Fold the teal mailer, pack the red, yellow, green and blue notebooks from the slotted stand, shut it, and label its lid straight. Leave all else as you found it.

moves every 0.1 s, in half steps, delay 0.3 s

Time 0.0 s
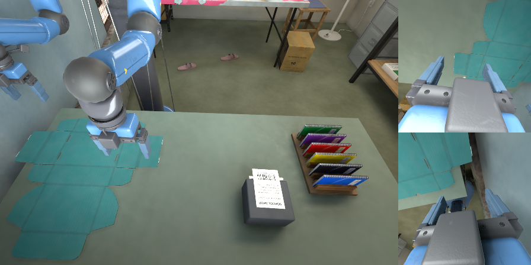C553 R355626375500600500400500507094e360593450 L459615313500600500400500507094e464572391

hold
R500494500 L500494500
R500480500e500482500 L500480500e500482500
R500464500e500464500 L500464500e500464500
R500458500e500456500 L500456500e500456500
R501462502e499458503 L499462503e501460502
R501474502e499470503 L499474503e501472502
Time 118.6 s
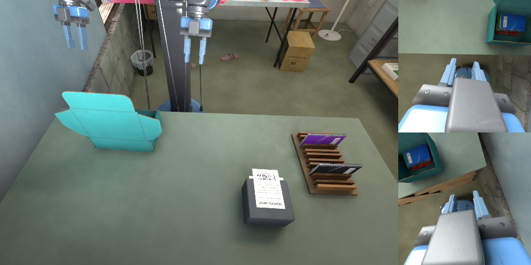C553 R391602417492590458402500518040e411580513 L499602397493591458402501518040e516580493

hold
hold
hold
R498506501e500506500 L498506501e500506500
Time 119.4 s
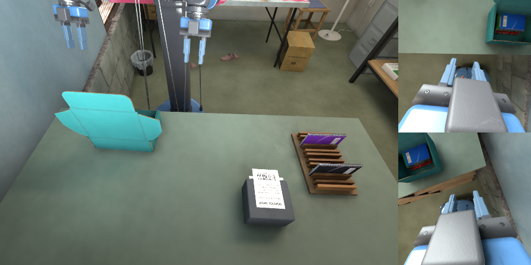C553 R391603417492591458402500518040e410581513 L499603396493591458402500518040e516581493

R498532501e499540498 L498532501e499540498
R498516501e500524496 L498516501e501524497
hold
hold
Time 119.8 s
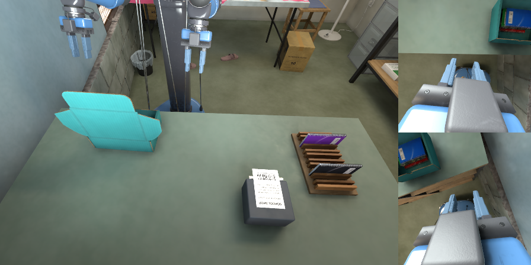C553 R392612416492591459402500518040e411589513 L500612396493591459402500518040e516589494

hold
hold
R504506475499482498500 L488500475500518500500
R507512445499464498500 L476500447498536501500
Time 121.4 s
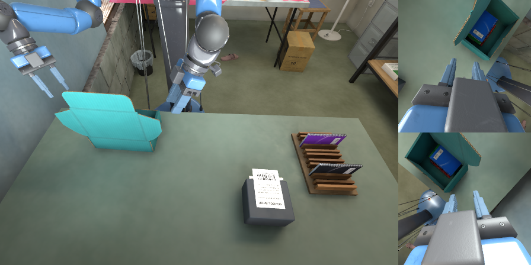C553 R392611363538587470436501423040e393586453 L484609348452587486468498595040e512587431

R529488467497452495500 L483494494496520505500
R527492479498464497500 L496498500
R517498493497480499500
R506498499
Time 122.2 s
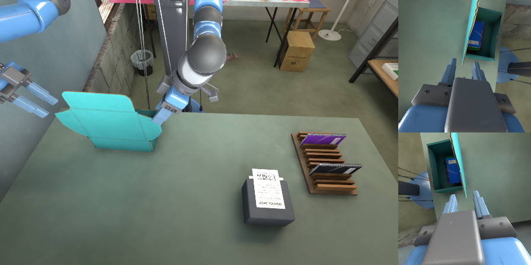C553 R398606344555583495494498400040e387563423 L476606339444583502506502600040e510577415

hold
L503500501
R502498499 L506500499
hold
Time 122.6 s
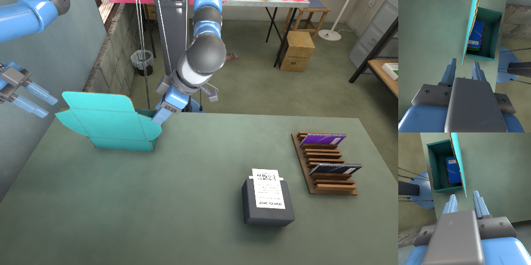C553 R398606344556583495494498400040e387563423 L475606339444583502506502600040e510577415

hold
hold
R515524503 L482520506502502499500
R533546504 L464542509501504497500
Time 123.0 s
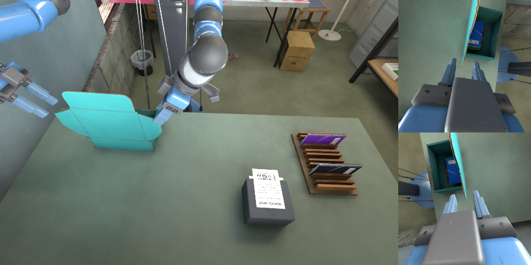C553 R398606343556583495494498400040e387563423 L476607338444583502506502600040e511577415

R536552502 L460550507
R530546499 L467546503
R518526499 L482528501
hold
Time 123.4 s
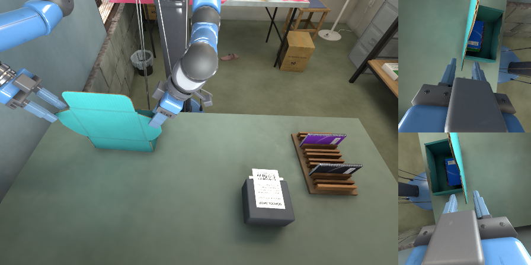C553 R403613344556583495494498400040e389565424 L471613340445584503508501600040e509577416

hold
hold
hold
R500500500500500500466 L500500500500500500467
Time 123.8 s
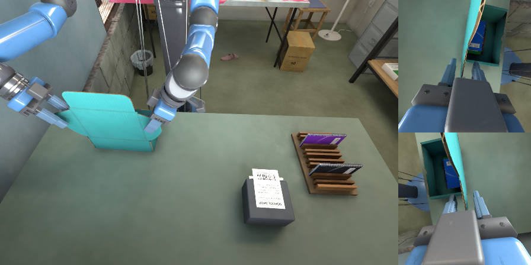C553 R406618343556583495494498400040e391565424 L468618340445584503508501600040e507578417

L500500500
hold
hold
hold
hold
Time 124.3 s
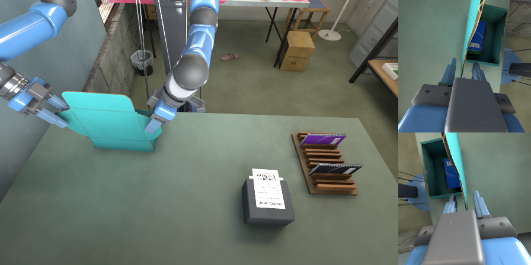C553 R406618343556583495494498400040e391565424 L468618340445584503508501600036e507578417

hold
hold
R499498503500504500500 L499498503500498500500
R500498507501518502500 L500498507500482500500
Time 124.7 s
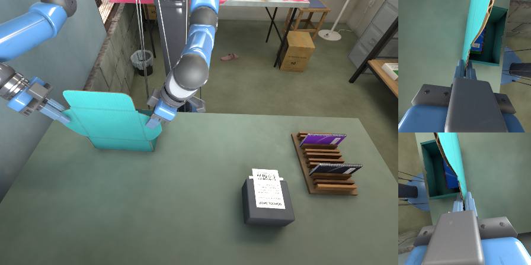C553 R406618343556583495494498400007e391565424 L468618340445584503508501600007e507578417

R500500512500536504500 L500498512501464497500
R501500518501552506500 L500498516501448495500
R505498520504562507500 L497498518500438493500
R508498518504566507500 L494500517500432493500
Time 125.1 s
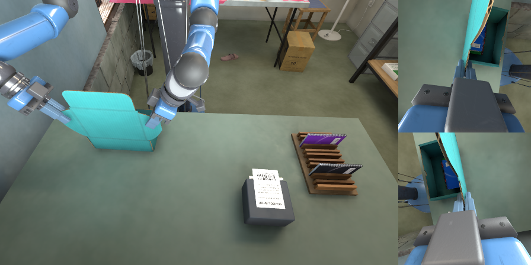C553 R406618344555583492488499401007e392568427 L468618340445584500502501600007e507580419

R511500515503568505500 L491500517503432494500
R514502513505568504500 L489500513506434494500
R517502509506566503500 L485500511506434494500
R517500506506566503500 L484500509504432495500
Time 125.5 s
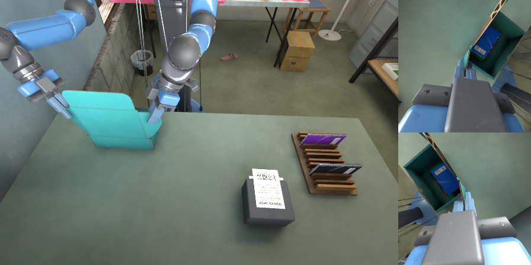C553 R406618348542586471446499416007e397581442 L468618344454586477458502591007e506587433

R518500508506566503500 L483500510505434497500
R517502506508562502500 L482500508508438498500
R516502504508556502500 L483502507508442498500
R514502501507550500500 L486502504506450499500
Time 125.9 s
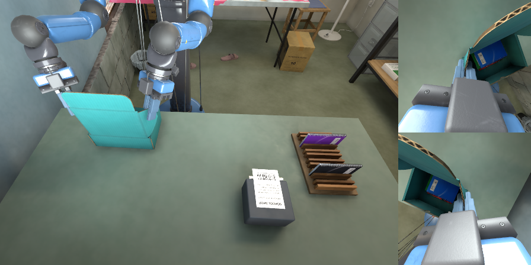C553 R409618350521588458411500455007e403587451 L465618346474589461418501557007e503590442

R513504502504542500500 L488502503504458500500
R508506507497526499500 L492504510498472501500
R506510515488512500500 L497508515489486502500
R502516524478504501500 L501516525478496501500
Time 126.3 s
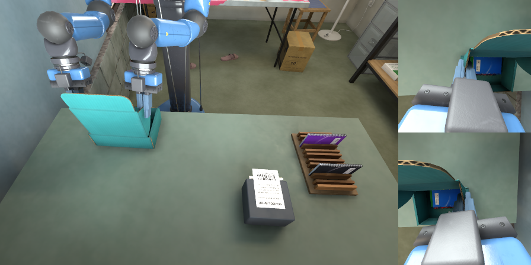C553 R412618351501590457400500498007e408587453 L462617348493590458401500515007e498589441

R503524533469500502500 L502522531466500501500
R501530534462500502500 L502530536462502502500
R502534531459500501500 L502534531460502503500
R502538527460498503500 L503538526460500503500
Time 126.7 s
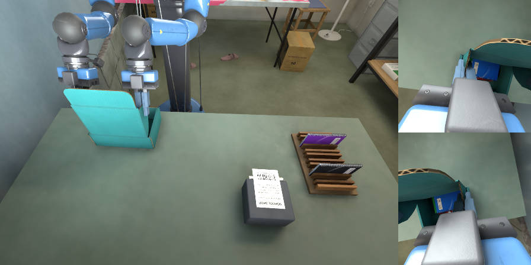C553 R414619354494586449401501512007e409590460 L461619351499586449400499501007e499591448

R500540521463498503500 L503540521461500504500
R500540516464500502500 L502540515465502504500
R500536512469500502500 L502536511470502501500
R501524506482498501500 L501524506482500501500
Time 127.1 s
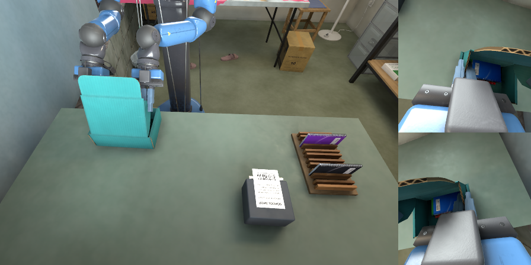C553 R414624361493565425401503511007e407595484 L462624358497565424400498502007e510595467

hold
hold
hold
L502504499502500499515
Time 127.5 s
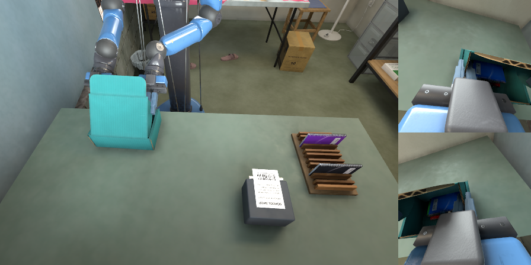C553 R414630364493546412401504510007e405595495 L462630361496547412400497503007e515595474

hold
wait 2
L499502498
hold
L501494509
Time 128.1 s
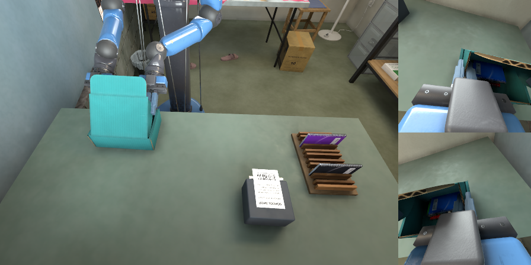C553 R414630364493546412401504509007e405595495 L462630362496547412400497503015e516595474

L502486527
L501478541
L502472552
L500468551498500501500
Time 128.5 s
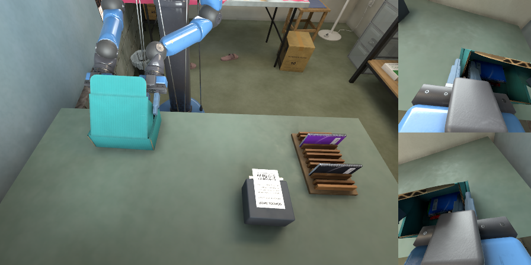C553 R414630364493546412401504509007e405595495 L462630362496547412400497503022e516595475

L493462548496502500500
L482446541486502499500
L466424534472500500500
L455408517463500501500
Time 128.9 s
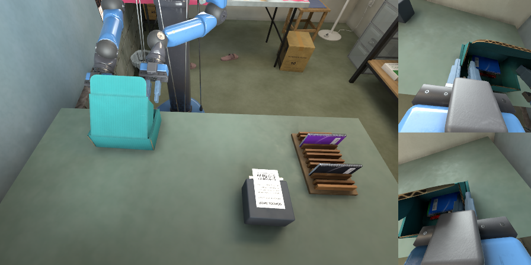C553 R414630364493546412401504509007e405595495 L462624373496547412400496503022e523594480

L453402495461502497500
L461418472466502497500
L467450452471500498500
L478486455481500499500
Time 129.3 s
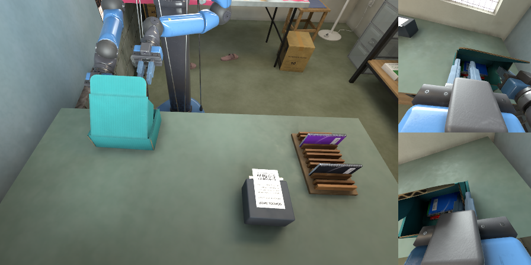C553 R414630364493546412401504509007e405595495 L456608381495529405400497504022e526594479

L491516480
L499526498
hold
hold
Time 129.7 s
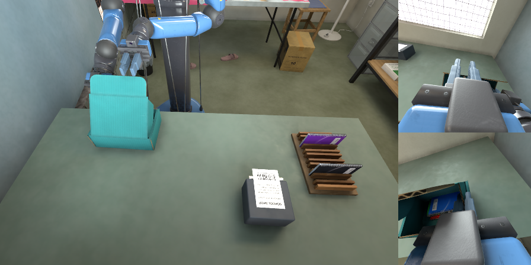C553 R414630364493546412401504509007e405595495 L449596372495509400400500505022e519595474

hold
R500502500502500499517
L499502498500500500500
hold
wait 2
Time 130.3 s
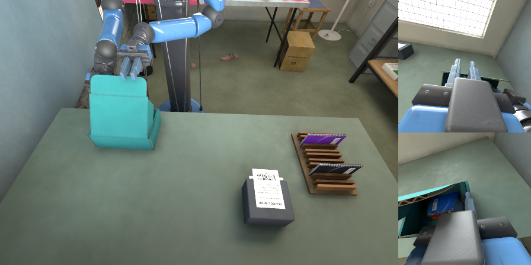C553 R414630364493546412401504509007e405595495 L448599372495508400400500505022e519595474

hold
R501498502
R501490518
R501482534
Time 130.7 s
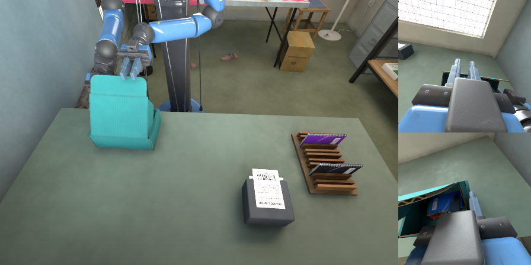C553 R414631364493547412401504509024e405595495 L448599372495508400400500505022e519595474

R502474547
R501470553501500502500
R484472549503492505500
R467474538503482510500 L500502500
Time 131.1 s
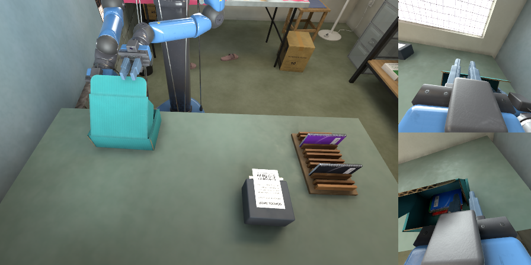C553 R415628370494547412401504509024e405595498 L448599372495508400400500505022e519595474

R457480514505476513500 L501504502
R456486488506474515500 L500508504
R456488477506472515500 L501508506503500501500
R463490464508466518500 L501510506
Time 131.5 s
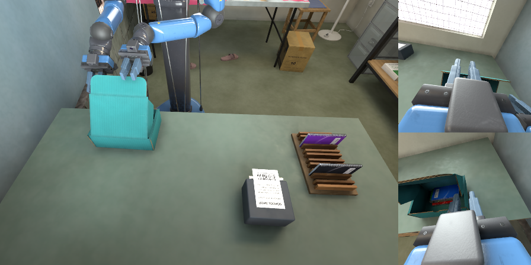C553 R410622379499549413400499500024e404593510 L448600372495508400400500505022e518595474

R472488436510456524500 L502512508502500499500
R484488410512450528500 L503516510503500498500
R501490398513446530500 L501516509504500500500
R518496399512446528500 L501516509
